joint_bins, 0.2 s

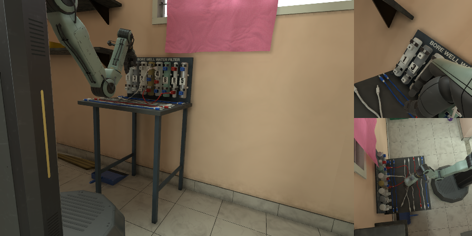R joints 9 29 126 20 -106 -3, 647 13 932, 22 15 -96, 95 18 24, 3, tips 20 40 149, 21 72 151, 8 53 90, -13 48 80. Torso joints 449. Base. Camera -565 -648 887, 95 23 -20, 24 -97 5

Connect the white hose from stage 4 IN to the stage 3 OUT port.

114 116 127 103 142 169 7 128 128 128 128 128 128 128 128 128 128 128 128 128 128 128 128
